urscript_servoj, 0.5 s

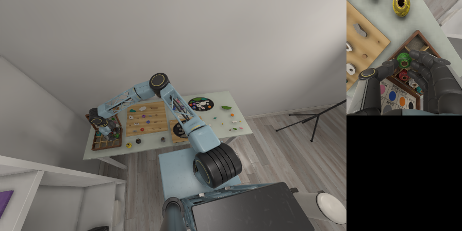R joints -13 87 72 88 -86 72 -29, 497 593 84, -1 0 -100, -64 77 1, 30, tips 0 -27 176, 30 20 177, 0 27 179, -30 20 177. Torso joints 711. Base. Head -12 57. Camera 9 189 989, 53 -11 -84, -20 -98 0
servoj([-0.2277, 1.5226, 1.2541, 1.5440, -1.5036, 1.2513, -0.5115])
rq_move(205)
set_thumb([0.000, -0.027, 0.176])
set_index([0.030, 0.020, 0.177])
set_middle([0.000, 0.027, 0.179])
set_ring([-0.030, 0.020, 0.177])
set_torso([0.711])
set_base([0.000, 0.000, 0.0000])
set_head([-0.2043, 0.9983])

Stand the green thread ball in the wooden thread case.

servoj([-0.2325, 1.5317, 1.2425, 1.5358, -1.5107, 1.2388, -0.5121])
rq_move(229)
set_thumb([0.000, -0.022, 0.175])
set_middle([0.000, 0.020, 0.177])
set_base([0.000, 0.000, -0.0001])
